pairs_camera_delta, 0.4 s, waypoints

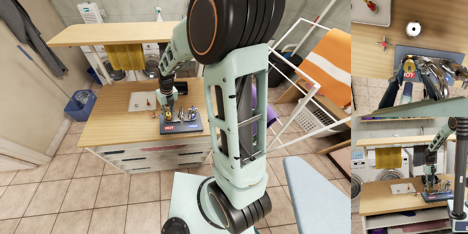R -43 -20 711, 0 60 80, 88 -37 28, 35. Camera 645, 0 -60 -80

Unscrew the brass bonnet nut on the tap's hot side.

position x=+0 y=+0 z=+0 rotation rx=+0.0 ry=-33.6 rz=-44.4 grip=-34
